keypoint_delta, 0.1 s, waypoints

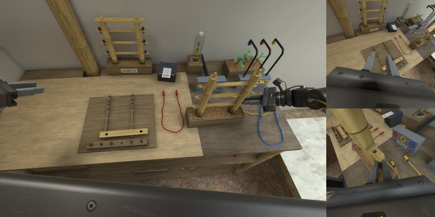R 406 626 448, -74 59 34, 41 0 91, 11. L -422 399 339, 43 62 66, 84 0 -55, 31. Base. Head 5 57. Camera 795, 0 84 54, 100 0 0

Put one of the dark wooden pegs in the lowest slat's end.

R500501500498499496502499506 L498500500502500499503500500 B500500500 E501498
